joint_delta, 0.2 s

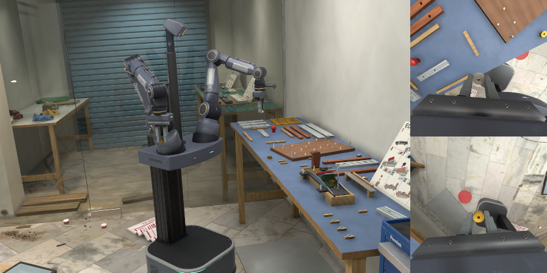R joints 19 -7 -7 109 -20 70 50, 298 -403 1073, 1 0 -100, -94 -34 -1, 25. L joints -10 -9 -30 110 -25 71 0, 300 394 1073, 1 1 -100, 24 -97 0, 26. Torso joints 532. Base. Camera 1618 -1542 1499, -66 71 -24, 74 67 -6

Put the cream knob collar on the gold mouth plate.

R500500501500499501501475 L500499500500500499499474 B503496444
